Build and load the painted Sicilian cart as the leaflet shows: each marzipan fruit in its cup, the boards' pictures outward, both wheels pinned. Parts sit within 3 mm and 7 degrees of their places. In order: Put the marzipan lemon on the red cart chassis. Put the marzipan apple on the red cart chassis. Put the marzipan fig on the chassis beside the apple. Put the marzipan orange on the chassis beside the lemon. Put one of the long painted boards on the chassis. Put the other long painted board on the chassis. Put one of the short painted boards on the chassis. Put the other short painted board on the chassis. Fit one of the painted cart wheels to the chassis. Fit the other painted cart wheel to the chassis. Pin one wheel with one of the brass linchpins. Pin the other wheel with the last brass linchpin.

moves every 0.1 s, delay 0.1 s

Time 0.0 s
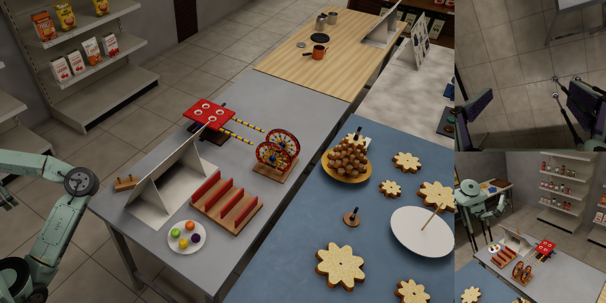C545 R302745437501599514566510426120e388710421

hold
R500498500
R500495500e500495500
R500493500e500492500
R500495500
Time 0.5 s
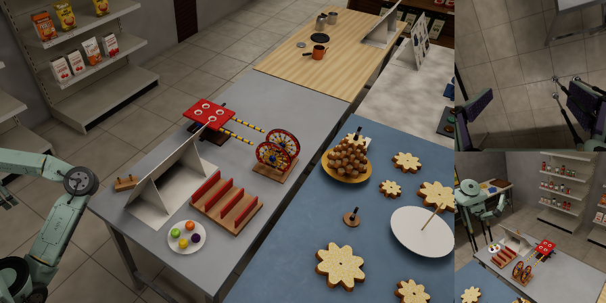C545 R302744437501599514566510426120e388708421

hold
R500500500
hold
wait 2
B500502499
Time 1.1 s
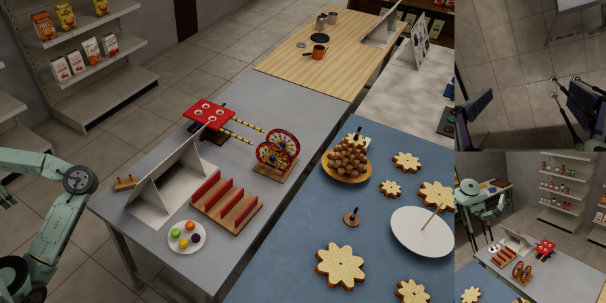C545 R302743437501599514566510426120e388708421

B500504497
B500507495
B501510493
B501512491
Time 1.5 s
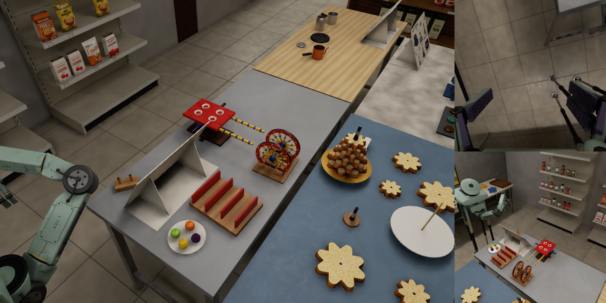C545 R302743439501599514565510425120e388708422

B501515489
B501517487
B501519485
B501521484
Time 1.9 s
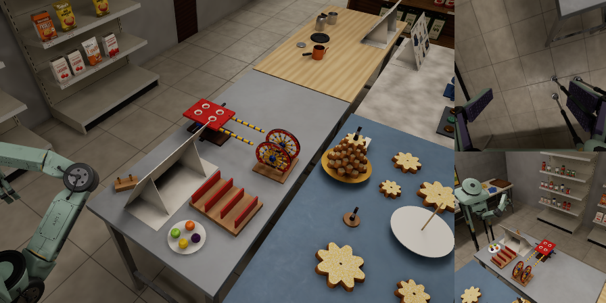C545 R303743445502599514563510423120e388708424

B501524482
B501527480
B502529479
B502530477
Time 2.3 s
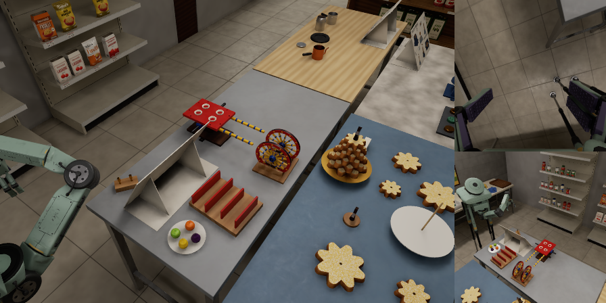C545 R303743454502599514558510419120e387708428

B502532476
B502534475
B502537473
B503537472
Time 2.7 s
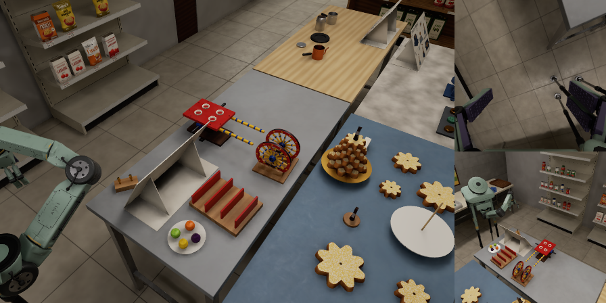C545 R305743465503599513552510415120e387708433

B503539471
B503540470
B503541469
B503542468
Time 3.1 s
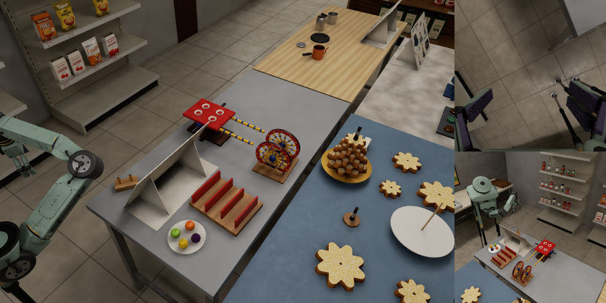C545 R309743479505599513544510411120e387708440

B503544467
B503545466
B503545467
B503546466
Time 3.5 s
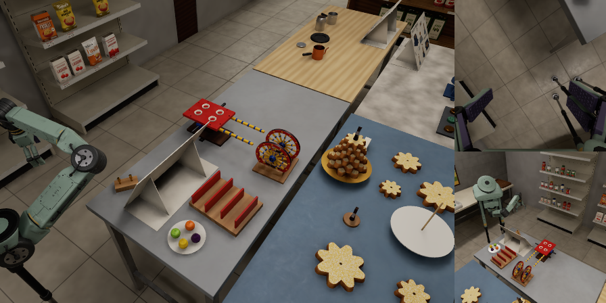C545 R314743493506599513535510407120e388708447

B503547465
B503547465
B504547465
B504547464
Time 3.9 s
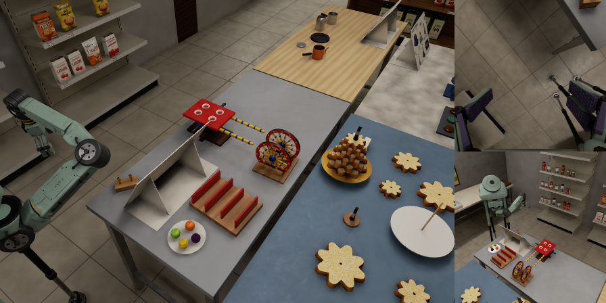C545 R320743508507599512525510404120e389708454

B503547465
B503546466
B503547465
B503545466
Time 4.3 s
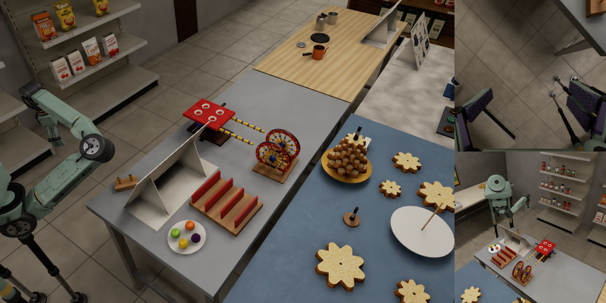C545 R329743522508599511515510402120e392708461

B503544467
B504543468
B503542468
B503542469
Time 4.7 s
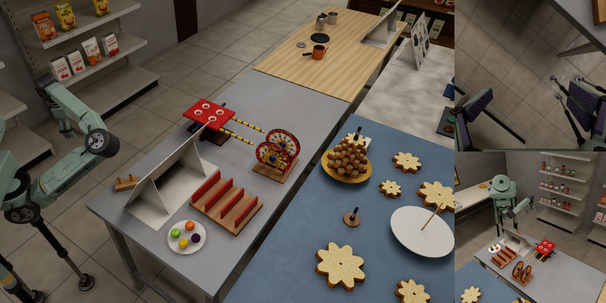C545 R338743534509599510505510401120e395708467

B503541470
B503539471
B502537472
B502536473
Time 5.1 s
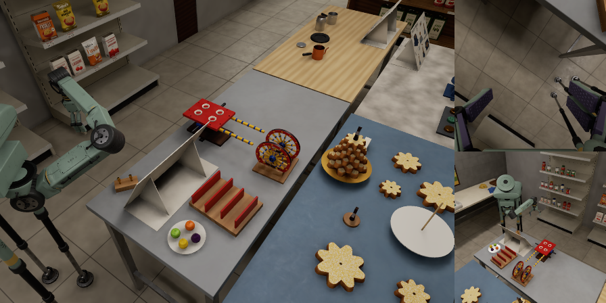C545 R347743544510599509496510401120e398708472

B502534474
B502533475
B502531477
B502529479
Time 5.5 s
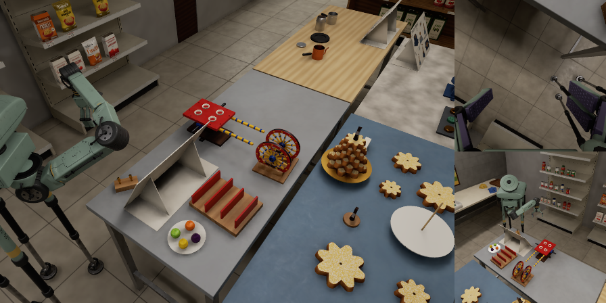C545 R356743551511599509489510401120e401708476

B502527480
B501525482
B501523483
B501520485
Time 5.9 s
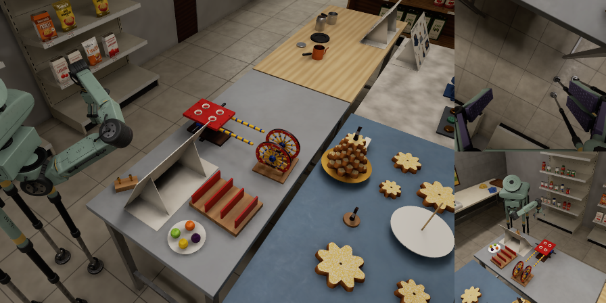C545 R362743557511599508483510402120e403708480

B501517487
B501515489
B501512490
B500510492
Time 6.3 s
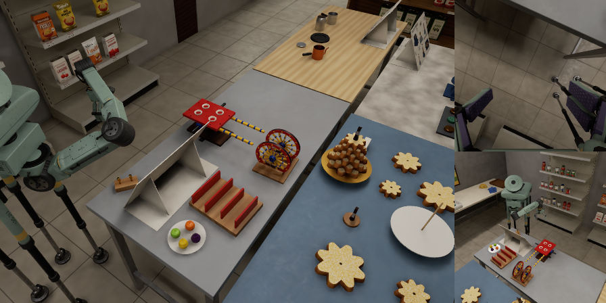C545 R367743560512599507480510402120e405708481

B500508494
B500505497
hold
hold
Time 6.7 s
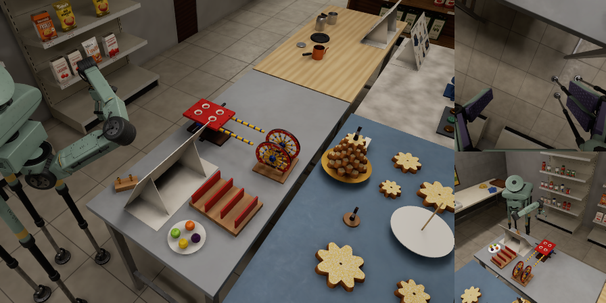C545 R368743561512599507479510403120e405708482

hold
hold
R502496493501500500500
R505492485503500499500
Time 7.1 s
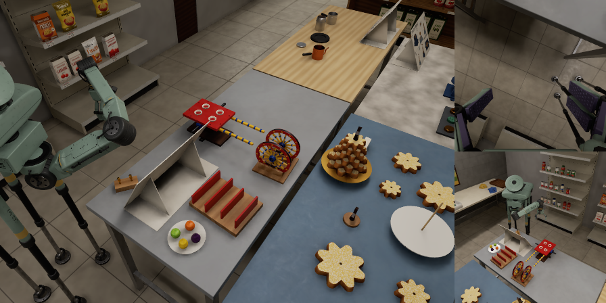C545 R368743560512599508479510403120e405708481

R509484475506500498500
R512478468508500497500
R514472463510499495500e503505454
R516469459511499493500e500505449
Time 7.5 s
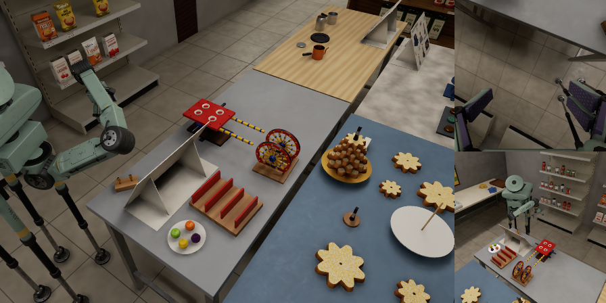C545 R373734547517597520480523405120e407709464

R518469457509499492500e491496442
R518471456506498491500e486494443
R518476453501498492500e480493444
R518483450497499493500e475493444
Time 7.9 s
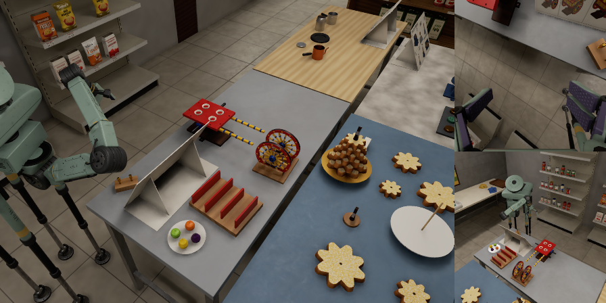C545 R380722528527591530486534407120e402708440

R518490446492499493500e470491446
R517495444488499492500e463488448
R516497445485500489500e455483452
R515497444483501485500e451483455
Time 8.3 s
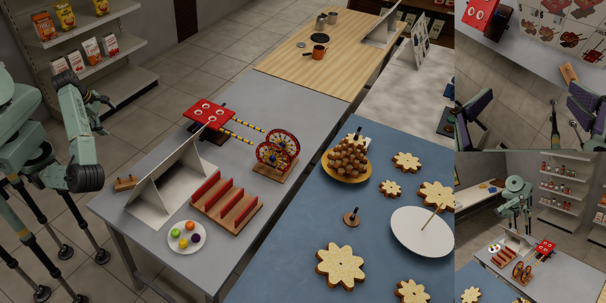C545 R388719505539591517491522403120e387703417

R515494444484502481500e444484458
R515492447485502479500e438488458
R514491454488502481500e440494464
R512490463492501484500e449501471
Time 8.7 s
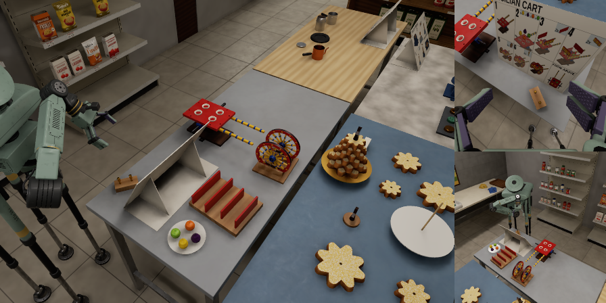C545 R394716483563578499493504400120e362699400

R509491473495501489500e465505480
R506494482497501493500e476504487
R503497492e487502494
Re494500497
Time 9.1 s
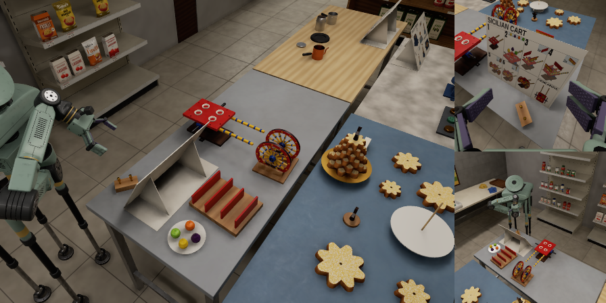C545 R397713475571570495492500400120e351701393

R500500499500500499500
hold
hold
R502494498500500501500
